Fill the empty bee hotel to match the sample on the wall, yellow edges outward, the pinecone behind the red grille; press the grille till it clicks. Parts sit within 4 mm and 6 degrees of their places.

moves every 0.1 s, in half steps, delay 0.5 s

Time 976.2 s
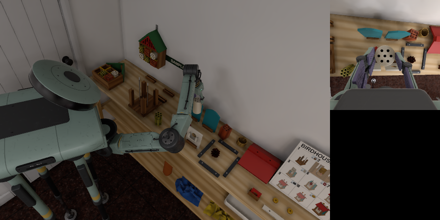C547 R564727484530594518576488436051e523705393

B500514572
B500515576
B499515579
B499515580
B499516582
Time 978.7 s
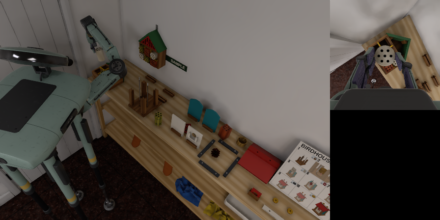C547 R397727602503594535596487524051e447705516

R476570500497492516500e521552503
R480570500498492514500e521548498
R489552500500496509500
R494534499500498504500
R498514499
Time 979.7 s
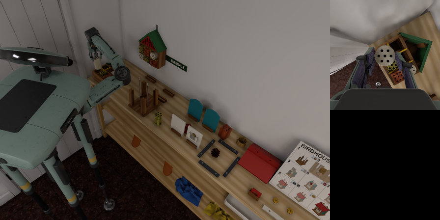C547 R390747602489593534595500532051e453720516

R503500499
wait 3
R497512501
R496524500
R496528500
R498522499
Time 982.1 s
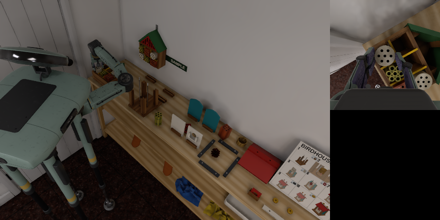C547 R391769602489593534595500531051e456731515

R500502500500502500510
R500502500500502500508
hold
hold
hold
hold
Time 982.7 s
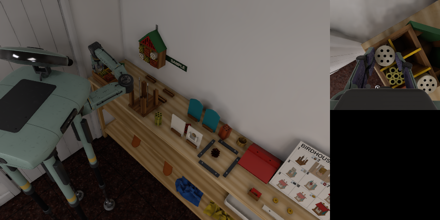C547 R391771602489593534595500531051e457733515

R500486500
R501468498e499478497
R509442489500498496500e499460493
R523428473499494493500e507456479
R544432447499492488500
R562450427497488483507
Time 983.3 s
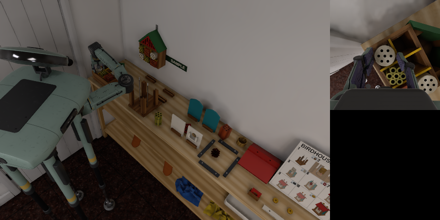C547 R391772602489593534595500531059e457733515

R572468414496486479500
R576480409495486478500e537478418
R576488409494486480500e535482413
R576490409494486480500
R578492406493484481500
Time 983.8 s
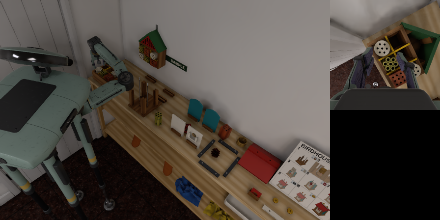C547 R397757595493594534594494535059e460723507

R577492408492484483500
R579492408491484485500e516486391
R577492408491484485500e506474384
R577492408489484486500e503486387
R576492409488484488500e496490388
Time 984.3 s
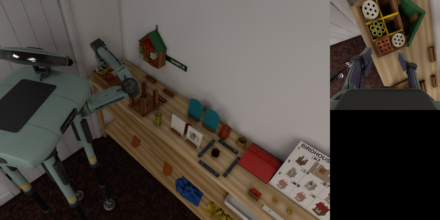C547 R415752574506595531587480546066e468720489

R577494412488486488500e487486389
R578492410488486488500e481492392
R581494409487486490500e470484387
R582494410484486491500e468490400
R583494413483486490500e462484408
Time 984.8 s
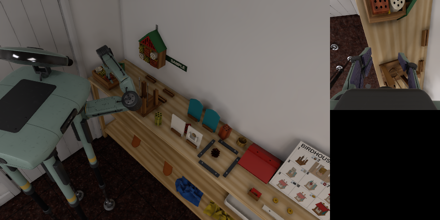C547 R435750550515595526576472559066e472719461

R582496416483484490500e460484423
R589500420480484491500e466490439
R593506426475486491500e469482453
R600512435474486490500e471468472
R603516441472486489500e482474487
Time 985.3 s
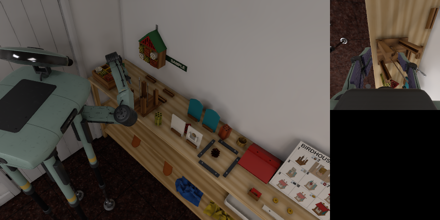C547 R455748526521596518564472571066e466716432

R603526452471486491500e498492504
R600540458472488494500e508504510
R586554464478490495500e511514509
R570562470485494495500e512524503
R543554482491496496500e508522501
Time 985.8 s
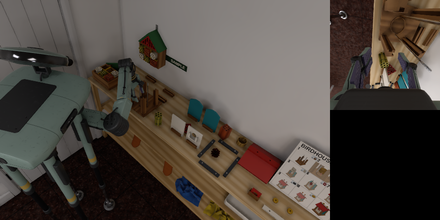C547 R479749507527596504551483584066e457712417

R525540494
R509520500
hold
R499502502
hold
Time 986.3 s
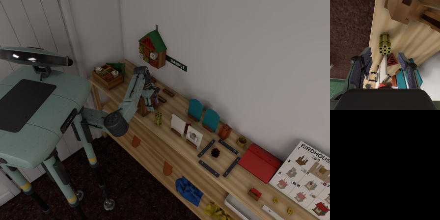C547 R502759496531594487542499591066e458713418

hold
hold
R503508499500500500491
R506518496
R509528495
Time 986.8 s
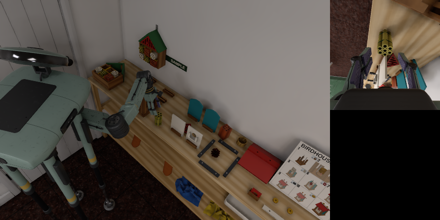C547 R505765494532593485542500591066e459716417

R511534494
R511532496
R509524495
hold
R503504499
hold
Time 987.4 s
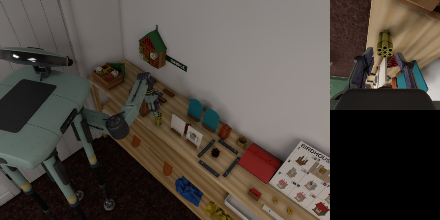C547 R506768494533593485542500591057e460718417

R500500500500500500460
R500500500500500500460
R500500500500500500460
R500500500500500500460
R500500500500500500460
R500500500500500500490
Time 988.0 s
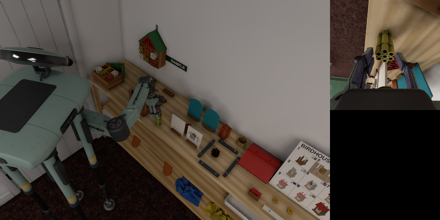C547 R508773493532593485542500591057e460721416

R500500500500500500490
R500500500500500500490
hold
hold
hold
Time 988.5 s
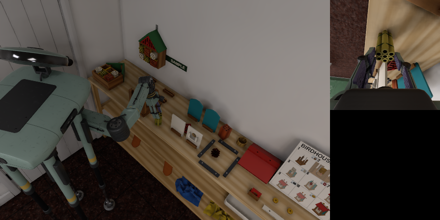C547 R508773493533593485542500591047e460721416

hold
R500486500
R499470502e497480503
R499442506503504499500e495468506
R499418513507508499500e493462510
R498402523514516498500e495462515
R498398534521522498500e497462521
R495408540523528497500
R495418544525530498500
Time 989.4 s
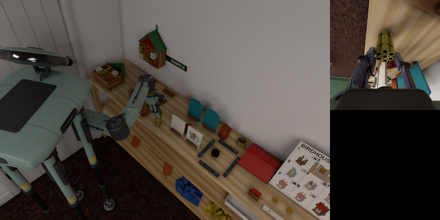C547 R508769493532593485542500591046e460719417

R495432544527528499500
R495438544526528501500e503478523
R492444547526530501500
R488448551525530503500e510490531
R483454558525530503500e514496537
